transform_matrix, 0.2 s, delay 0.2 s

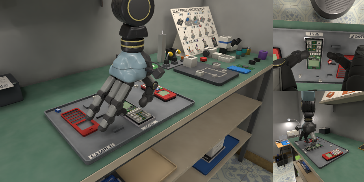R 409 -335 41, 0 0 -100, 36 93 0, 52, tips 0 -39 161, 30 123 159, 0 36 163, -30 125 157. Camera 170 102 345, 41 -80 -44, -89 -46 0
matrix: -0.931 0.365 -0.001 0.409 0.365 0.931 0.001 -0.335 0.001 0.000 -1.000 0.041; gripper: 0.052; thumb: 0.000 -0.039 0.161; index: 0.030 0.123 0.159; middle: 0.000 0.036 0.163; ring: -0.030 0.125 0.157

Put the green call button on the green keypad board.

matrix: -0.931 0.364 -0.015 0.420 0.364 0.930 -0.044 -0.355 -0.002 -0.047 -0.999 0.042; thumb: 0.000 -0.038 0.160; index: 0.030 0.125 0.156
